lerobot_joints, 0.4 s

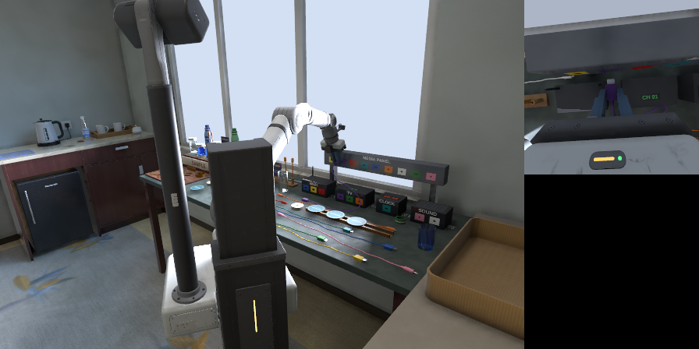R joints 46 53 52 -6 54 15, 597 -579 183, 19 -32 -93, -85 -52 0, 19. Torso joints 430. Base. Camera -815 88 615, 93 -19 -30, -22 -97 -6
{"j1.pos": 45.8, "j2.pos": 52.8, "j3.pos": 52.4, "j4.pos": -5.9, "j5.pos": 53.6, "j6.pos": 15.4, "grip.pos": 17, "t1.pos": 429.5, "forward.pos": 0.0, "left.pos": 0.0, "turn_left.pos": 0.0}

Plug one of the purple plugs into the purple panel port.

{"j1.pos": 46.1, "j2.pos": 57.7, "j3.pos": 43.0, "j4.pos": -5.5, "j5.pos": 58.0, "j6.pos": 14.6, "grip.pos": 8, "t1.pos": 429.5, "forward.pos": -0.1, "left.pos": 0.0, "turn_left.pos": 0.0}
